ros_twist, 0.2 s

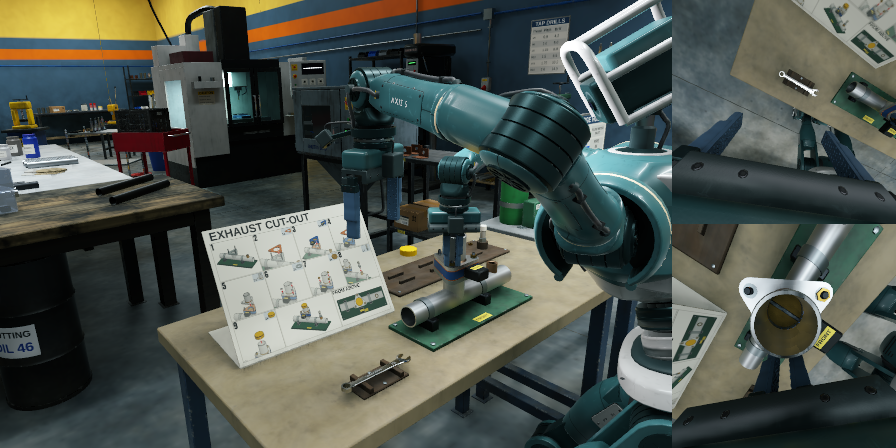R 365 27 153, 0 0 -100, -85 -52 0, 14. L 352 371 335, 0 0 -100, 0 -100 0, 110. Base. Camera -58 1002 554, 59 -76 -28, -80 -60 -4

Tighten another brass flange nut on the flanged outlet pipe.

right_twist: {linear: {x: 0.005, y: 0.005, z: 0.000}, angular: {x: 0.01, y: -0.01, z: -1.97}}
right_gripper: {position: 0.011}
left_twist: {linear: {x: 0.000, y: 0.000, z: 0.000}, angular: {x: 0.00, y: 0.00, z: 0.00}}
left_gripper: {position: 0.110}
cmd_vel: {linear: {x: 0.000, y: 0.000}, angular: {z: 0.00}}
